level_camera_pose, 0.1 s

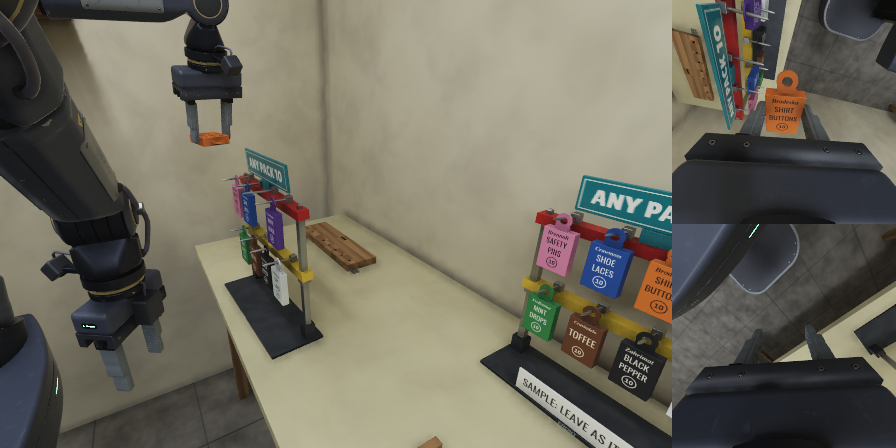R -284 362 382, -1 100 0, 10 0 99, 60. L -247 92 699, -16 97 20, -78 0 -63, 50. Base. Camera 559, -1 38 92, 100 2 0
R429591346499600500510500599060 L438523425484597520422500437050 B500500500

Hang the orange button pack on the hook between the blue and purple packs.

R429590345499600500510500599060 L438525424486597518424501435046
